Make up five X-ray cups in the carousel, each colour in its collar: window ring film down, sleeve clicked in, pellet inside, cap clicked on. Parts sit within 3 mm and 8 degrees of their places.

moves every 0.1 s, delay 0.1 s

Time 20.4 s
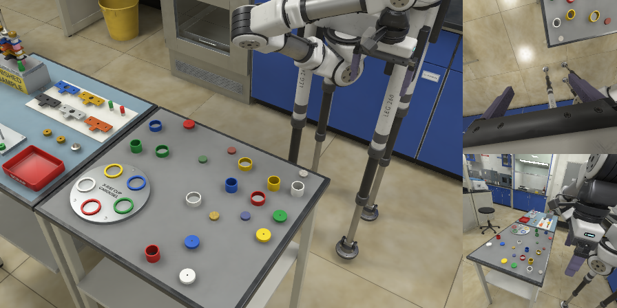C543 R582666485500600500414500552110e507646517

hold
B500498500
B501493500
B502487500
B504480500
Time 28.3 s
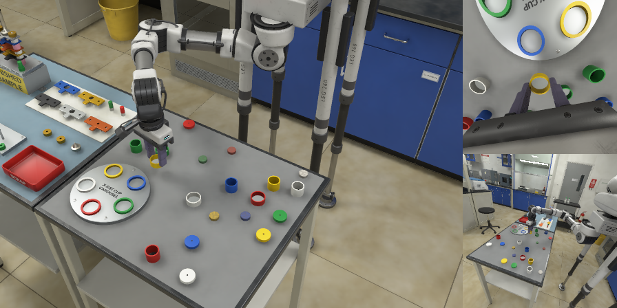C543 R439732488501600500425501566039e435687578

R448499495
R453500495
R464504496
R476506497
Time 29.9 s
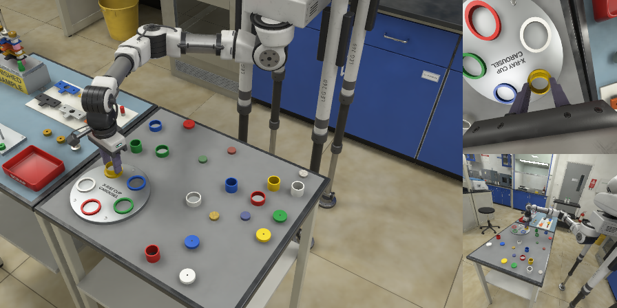C543 R414737486500600500425500567039e435688573

hold
hold
hold
R500502500
R500503500500500500510
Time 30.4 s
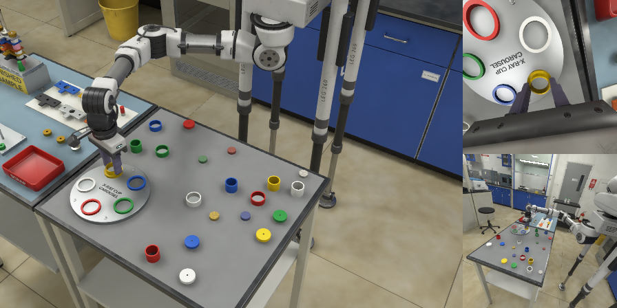C543 R414738486500600500425500567039e435689573

R500502500500500500509
R500501500
hold
hold
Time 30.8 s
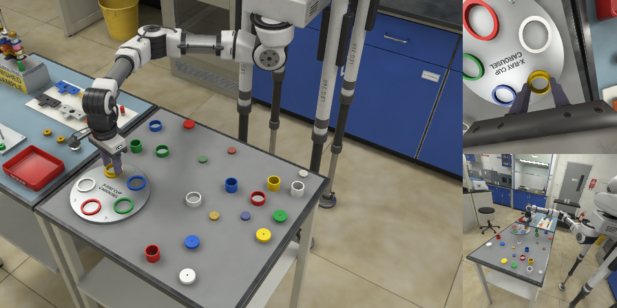C543 R414739486500600500425500567048e435689573

hold
R500499500
R500494500
R502488501500500500506
R513486508
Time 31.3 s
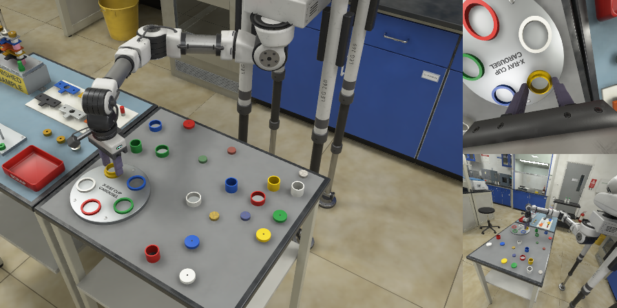C543 R414737486500600500425500567048e435688573

R524488516
R532493523e502502526
R536498526
R538501527
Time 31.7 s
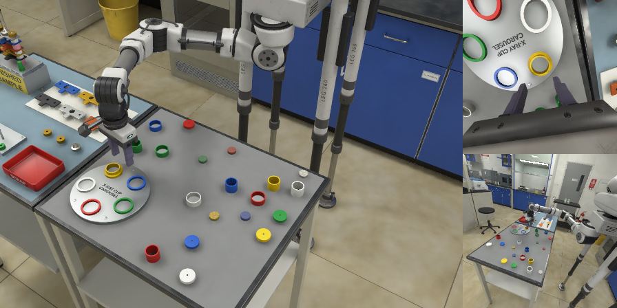C543 R424733493499600500425500567054e436688584

R538502527
R536503525
R532504522
R524506516
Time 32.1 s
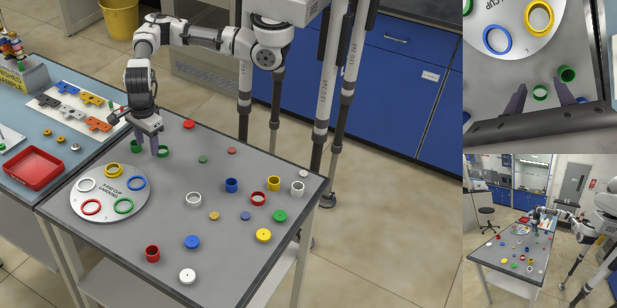C543 R440734504499600499425499567054e438689595

R515507510
R507505505
hold
R500500500500500499500
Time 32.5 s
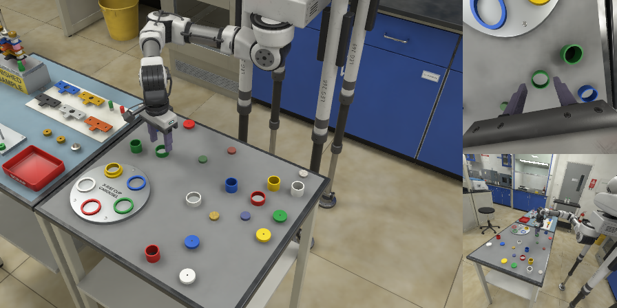C543 R445736508499600500425500567054e439690598

hold
R500502500
R500508500
R500514501
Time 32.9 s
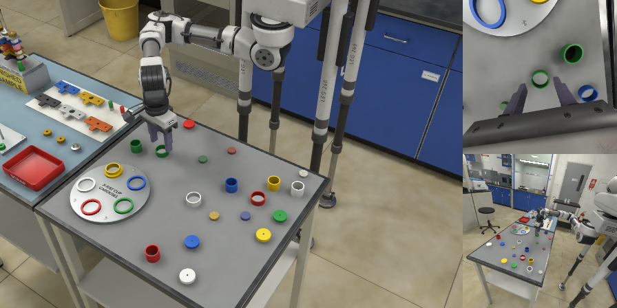C543 R445736508500600500425500566054e439691598

R500513501
R500508500500500500482
R500504499
R500503500
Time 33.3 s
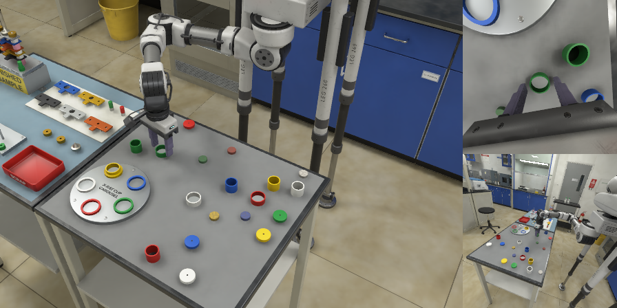C543 R445741508500600500425500566054e439693598

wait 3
R500501500500500500496
hold
hold
R500495500
R499489497
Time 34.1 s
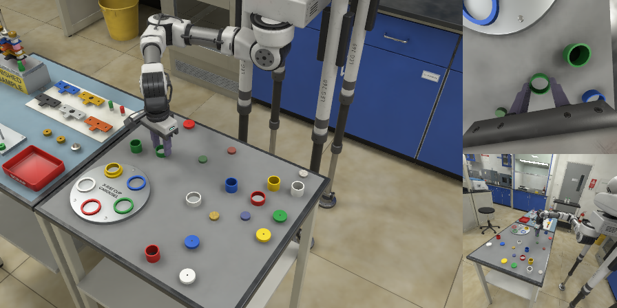C543 R445741508500600500425500566039e439692598

R494485483
R488484468
R484488457
R483493452
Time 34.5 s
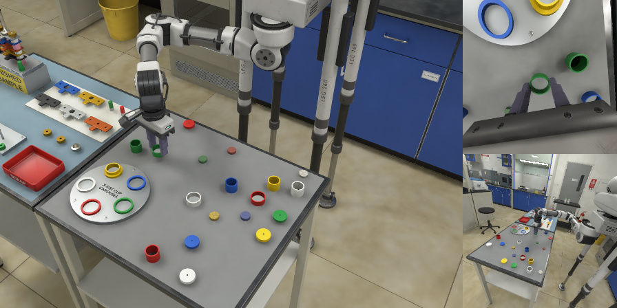C543 R442735499500600500425500567039e436688586

R482496449
R482496449
R482496449
R481496449
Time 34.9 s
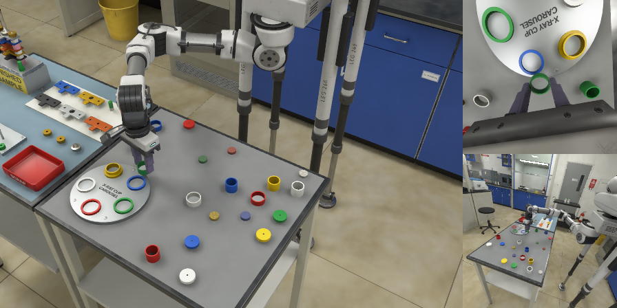C543 R435733478501600500425501567039e435686565

R482498451
R483500455
R487503466
R491505478
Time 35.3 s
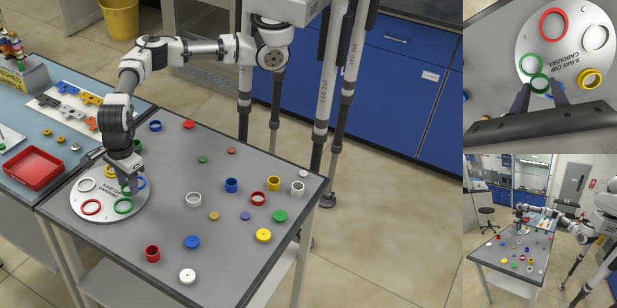C543 R428733458501600500425501566039e439685545

R495504490
R498502497500500501500
hold
hold
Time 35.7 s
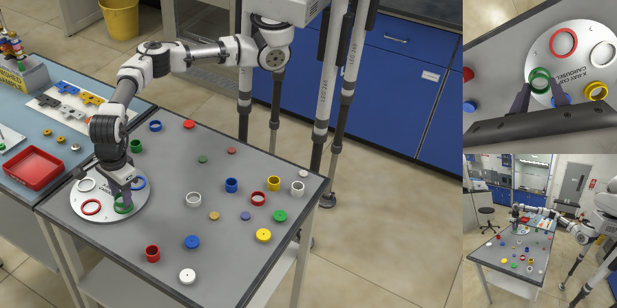C543 R426734454500600500425500566039e440685543

R500503500
R500506500
R500506500
R500505500
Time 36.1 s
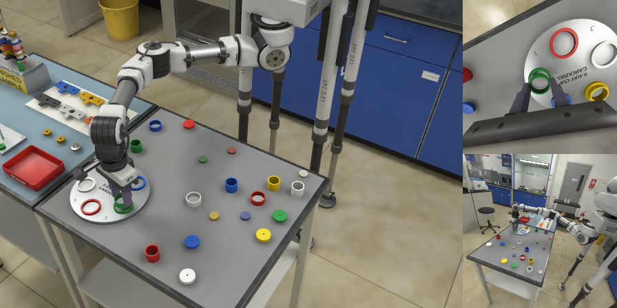C543 R427736454500600500425500566039e440686543

R500504500
R500503500
R500503500
R500503500
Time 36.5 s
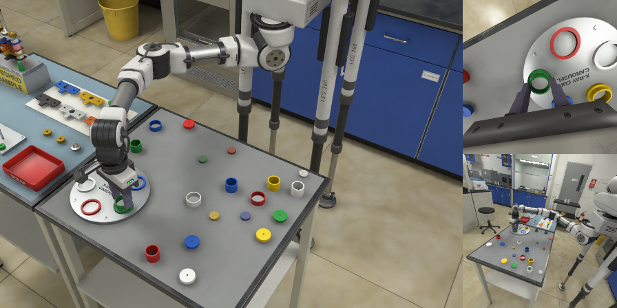C543 R426737454500600500425500566039e440687543

hold
hold
hold
R500502500
R500503500500500500510
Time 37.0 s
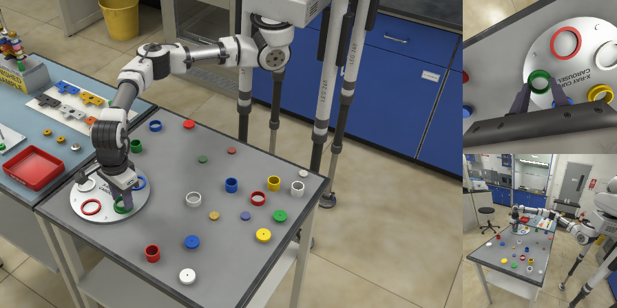C543 R426738454500600500425500566039e440687543

R500503500500500500509
hold
hold
hold
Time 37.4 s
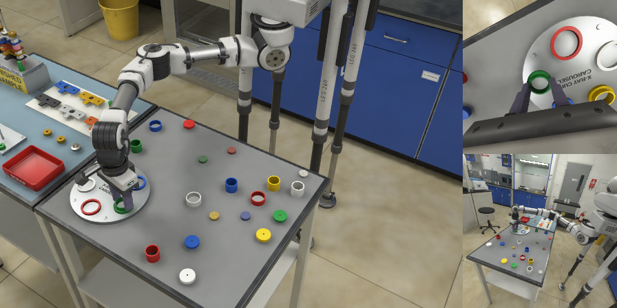C543 R426739454500600500425500566039e440687543

hold
hold
hold
R500499500
R500494500
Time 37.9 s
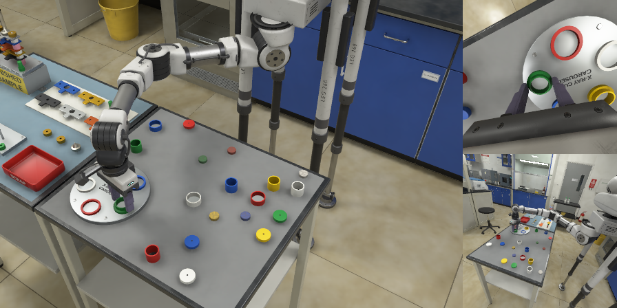C543 R426739454500600500425500566048e440687543

R503488500500500500506
R518486502
R534488505
R545493507e497502511
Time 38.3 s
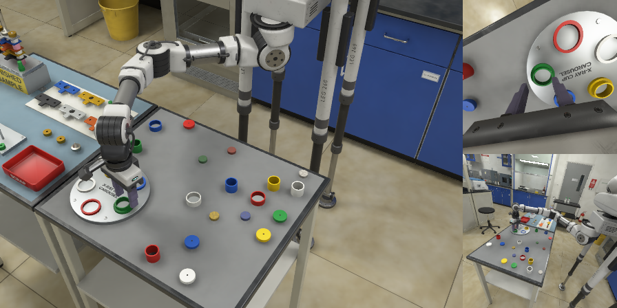C543 R434734455500600500425500566054e439685545

R551498508e498503507
R553501508500500499500
R553501509
R551502508
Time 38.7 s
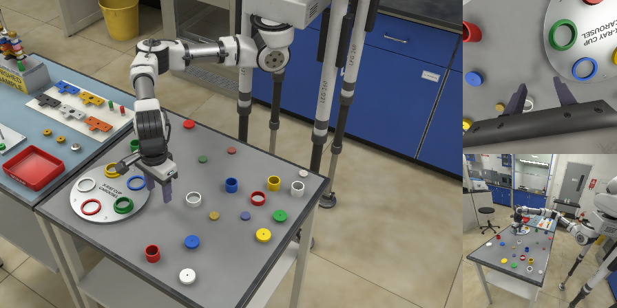C543 R455733459500600500425500566054e439686547

R547504507
R535506505
R522507504
R511505502
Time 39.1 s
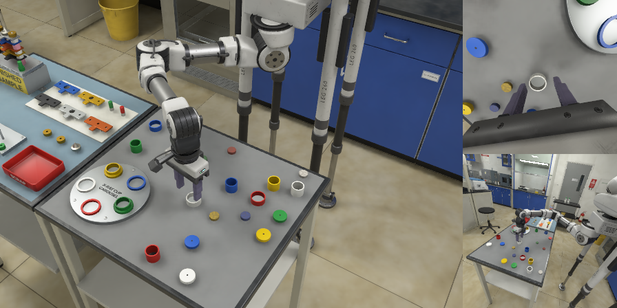C543 R471735461500600500425500566054e439686546

hold
hold
hold
R500508500
R500515500
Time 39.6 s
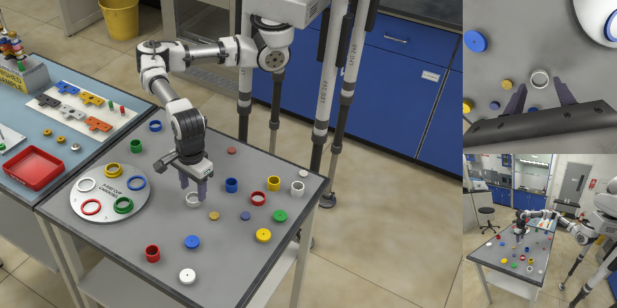C543 R472736461500600500425500566054e439687546

R500515500
R499509499500500500482
R499504500
R500502500
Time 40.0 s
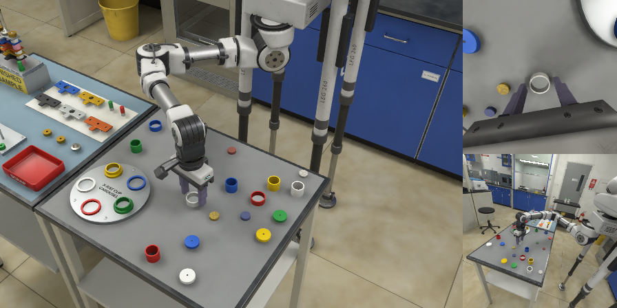C543 R471741461500600500425500566054e439689546

hold
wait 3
R500500500500500500496
hold
hold
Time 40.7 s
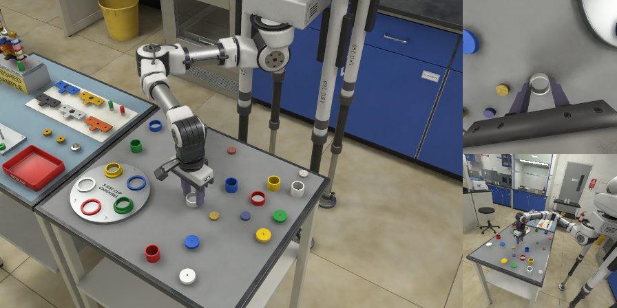C543 R472742461500600500425500566039e439689546

R500494500
R497488500
R484485502
R469487505
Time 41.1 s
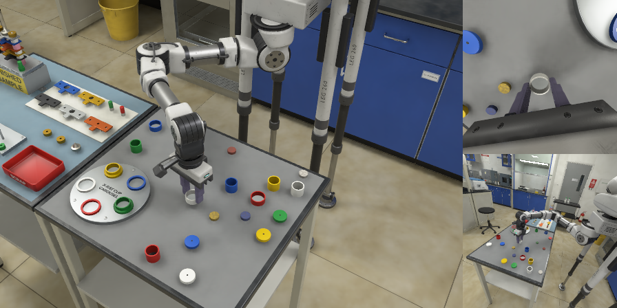C543 R469738462500600500425500566039e439687546

R458490507
R453494508
R450496508
R449497508
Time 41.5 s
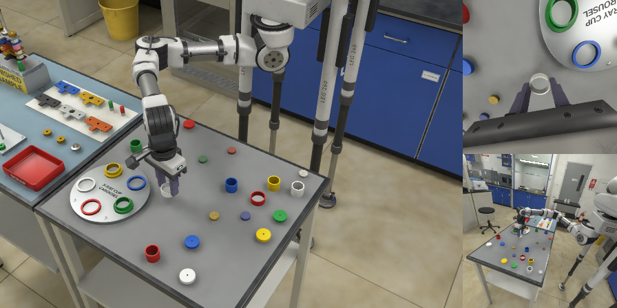C543 R450734464501600500425500566039e437686554

R450497508
R450498508
R450498508
R450497508
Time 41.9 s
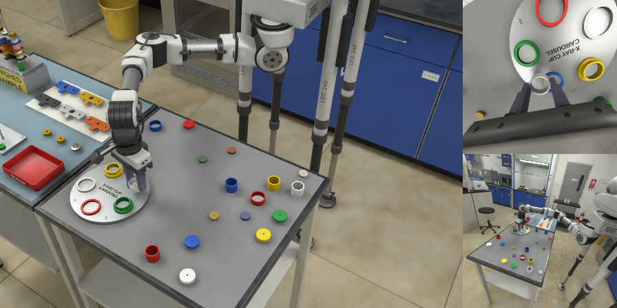C543 R428733468501600500425501566039e436686557

R450497508
R450497508
R453499507
R458501506500500501500
